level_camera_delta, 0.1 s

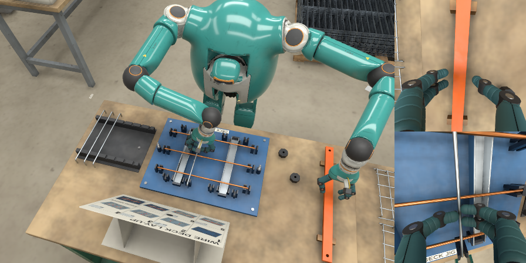R -36 1012 616, -23 97 6, -94 -23 26, 3, tips 0 -11 129, 12 9 130, -12 9 130. L 443 987 413, -4 99 -15, -96 0 26, 44, tips 0 31 145, 12 -30 147, -12 -30 147. Base. Camera 1045, -3 82 57, 100 4 0

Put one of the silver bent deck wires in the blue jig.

R500500500500500500512t500493500i500509500m500508500 L500500500500500500501t500500500i500500500m500500500
